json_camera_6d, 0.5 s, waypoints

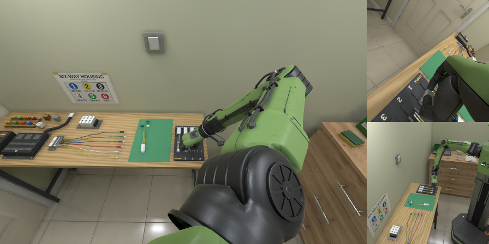R 26 138 780, -10 57 81, -97 12 -20, 3, tips 18 34 106, 18 58 108, 6 44 65, -10 43 58. Head -55 48. Camera 1523, 0 -67 -74
{"arm": {"position": [0.026, 0.138, 0.780], "rotation": [0.210, 0.812, -0.544, -0.973, 0.116, -0.201], "gripper": 0.003, "thumb": [0.018, 0.034, 0.106], "index": [0.018, 0.058, 0.108], "middle": [0.006, 0.044, 0.065], "ring": [-0.010, 0.043, 0.058]}, "head": [-0.961, 0.839]}

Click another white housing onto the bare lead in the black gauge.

{"arm": {"position": [0.046, 0.154, 0.797], "rotation": [-0.008, 0.827, -0.562, -0.998, -0.043, -0.048], "gripper": 0.000, "thumb": [0.018, 0.036, 0.105], "index": [0.019, 0.055, 0.106], "middle": [0.006, 0.044, 0.065], "ring": [-0.010, 0.043, 0.057]}, "head": [-0.960, 0.838]}
